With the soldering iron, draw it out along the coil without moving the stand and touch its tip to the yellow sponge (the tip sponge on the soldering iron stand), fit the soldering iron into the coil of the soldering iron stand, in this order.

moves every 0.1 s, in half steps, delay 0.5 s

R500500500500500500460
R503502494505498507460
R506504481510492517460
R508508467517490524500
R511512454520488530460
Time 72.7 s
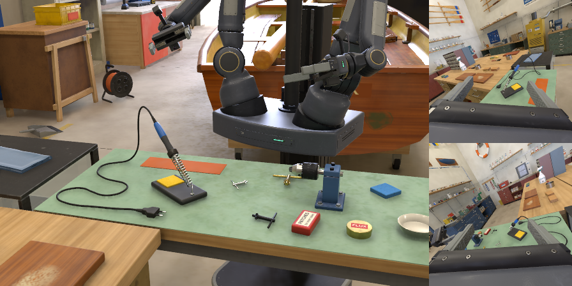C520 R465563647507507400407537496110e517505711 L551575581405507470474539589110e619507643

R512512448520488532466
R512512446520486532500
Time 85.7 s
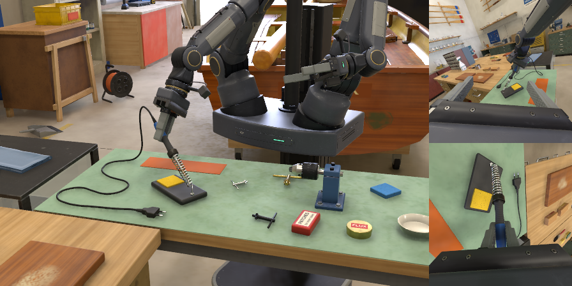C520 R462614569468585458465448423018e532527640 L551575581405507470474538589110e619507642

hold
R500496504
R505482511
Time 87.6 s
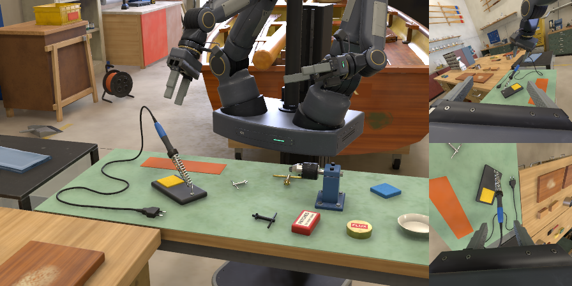C520 R471591581468585458465448423053e545519658 L551575581405507470474538589110e619507642

hold
hold
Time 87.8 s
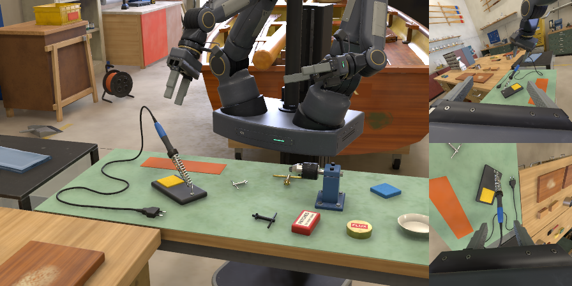C520 R471591581468585458465448423053e545519658 L551575581405507470474538589110e619507642

hold
hold
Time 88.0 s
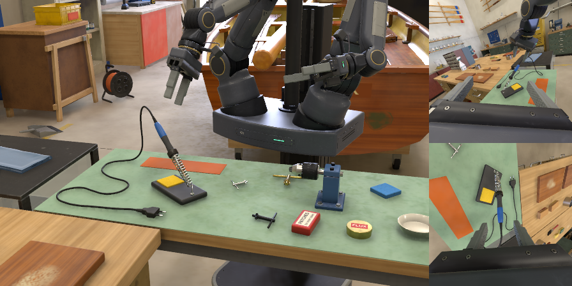C520 R471591581468585458465448423053e545519658 L551575581405507470474538589110e619507642

hold
hold
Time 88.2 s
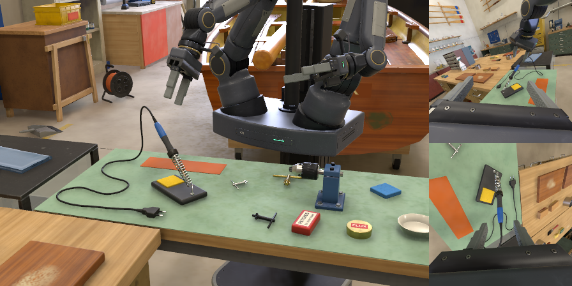C520 R471591581468585458465448423053e545519658 L551575581405507470474538589110e619507642

done
